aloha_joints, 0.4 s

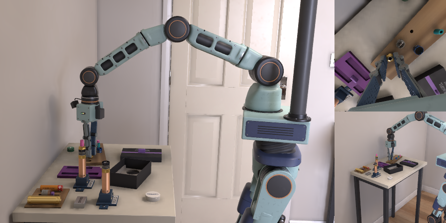R joints -14 62 3 63 -3 55 25, 649 168 40, 0 0 -100, -14 -99 0, 20. Torso joints 440. Base. Camera 104 1507 498, 18 -96 -21, -98 -20 3
[-0.241, 1.087, 0.045, 1.095, -0.048, 0.958, 0.434, 0.15, 0.440, 0.000, 0.000, 0.000]

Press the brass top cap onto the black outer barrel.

[-0.265, 0.986, 0.049, 1.139, -0.049, 1.012, 0.442, 0.00, 0.440, 0.000, 0.000, 0.000]
